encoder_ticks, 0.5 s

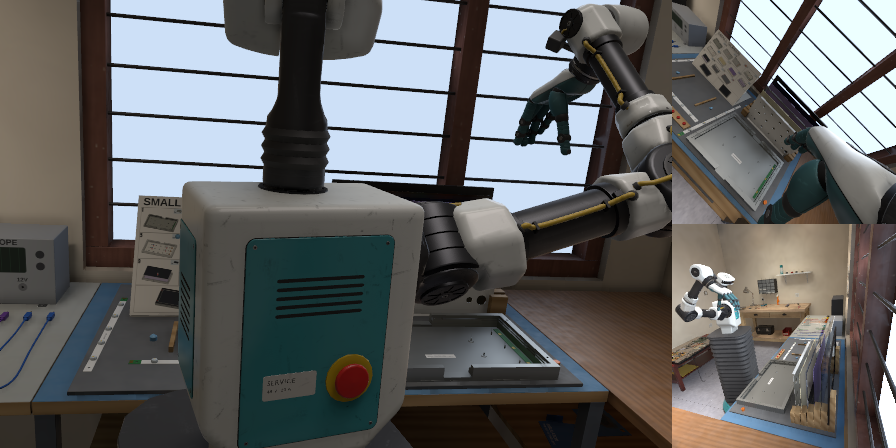R joints 45 105 90 105 -96 0, 300 -582 1341, 0 0 -100, 100 0 0, 96, tips 15 -12 123, 21 106 124, 4 106 125, -13 107 122, -28 104 102. Torso joints 350. Base. Camera -534 182 1433, 89 -39 -25, -38 -92 8
2565,3247,3074,3245,952,2049,96,15,-12,123,21,106,124,4,106,125,-13,107,122,-28,104,102,350,0,0,2048

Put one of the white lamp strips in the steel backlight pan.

2539,3217,3099,3237,974,2041,96,15,-12,123,21,106,124,4,106,125,-13,107,122,-28,104,102,350,0,0,2048
